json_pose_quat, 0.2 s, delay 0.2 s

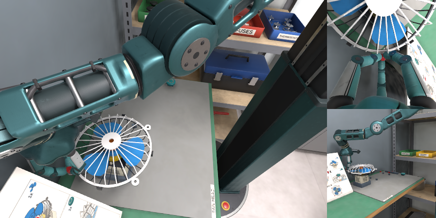R 548 261 147, -3 10 -100, -12 99 10, 7, tips 0 -8 150, 12 7 153, -11 6 151. Base. Camera 362 426 578, -6 -63 -77, -100 0 8
{"arm": {"position": [0.548, 0.261, 0.147], "rotation": [0.010, 0.060, -0.997, -0.048], "gripper": 0.007, "thumb": [0.000, -0.008, 0.150], "index": [0.012, 0.007, 0.153], "middle": [-0.011, 0.006, 0.151]}, "base": [0.000, 0.000, 0.000]}

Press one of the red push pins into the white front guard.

{"arm": {"position": [0.548, 0.261, 0.134], "rotation": [0.011, 0.059, -0.997, -0.048], "gripper": 0.019, "thumb": [0.000, 0.012, 0.137], "index": [-0.017, -0.012, 0.130], "middle": [0.016, -0.013, 0.129]}}
